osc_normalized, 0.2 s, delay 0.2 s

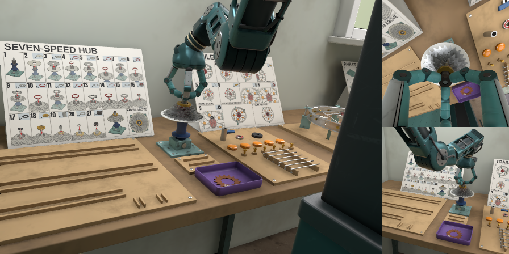R 563 -164 148, 0 0 -100, -85 -52 0, 19, tips 0 -18 135, 16 9 135, -16 9 135. Base. Camera -198 317 367, 79 -53 -32, -53 -84 11

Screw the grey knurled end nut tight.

[0.004, 0.000, 0.001, 0.002, -0.014, -0.369, 0.74, 0.000, -0.032, 0.013, 0.037, 0.019, 0.020, -0.044, 0.025, 0.020, 0.000, 0.000, 0.000]
